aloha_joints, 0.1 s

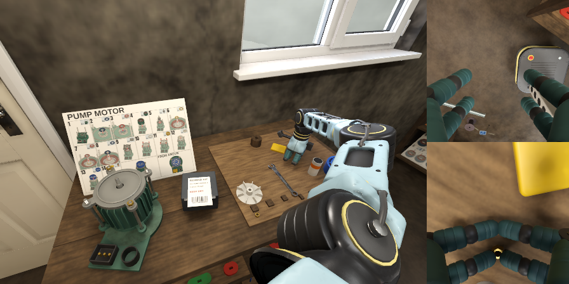R joints 114 98 -136 51 102 -71 41, 234 -744 8, 0 0 -100, 2 -100 0, 0, tips 19 -6 109, 19 7 109, -19 9 110, -19 -10 109. L joints 129 102 -101 128 -79 115 -60, 303 399 242, 0 0 -100, 0 -100 0, 56, tips 19 36 131, 19 -36 131, -19 -37 131, -19 36 131. Torso joints 620. Base. Head -49 37. Camera 108 -67 574, 52 -60 -61, -76 -65 0
[2.244, 1.778, -1.766, 2.235, -1.376, 2.011, -1.054, 0.50, 0.019, 0.036, 0.131, 0.019, -0.036, 0.131, -0.019, -0.037, 0.131, -0.019, 0.036, 0.131, 1.985, 1.712, -2.366, 0.886, 1.776, -1.238, 0.711, 0.00, 0.019, -0.006, 0.109, 0.019, 0.007, 0.109, -0.019, 0.009, 0.110, -0.019, -0.010, 0.109, 0.620, 0.000, 0.000, 0.000, -0.861, 0.654]

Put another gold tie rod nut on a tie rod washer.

[2.245, 1.778, -1.765, 2.234, -1.375, 2.013, -1.054, 0.50, 0.019, 0.036, 0.131, 0.019, -0.037, 0.131, -0.019, -0.037, 0.131, -0.019, 0.036, 0.131, 1.881, 1.747, -2.198, 0.964, 1.721, -1.277, 0.691, 0.00, 0.019, -0.005, 0.108, 0.019, 0.005, 0.107, -0.019, 0.005, 0.107, -0.019, -0.006, 0.107, 0.620, 0.000, 0.000, 0.000, -0.860, 0.654]
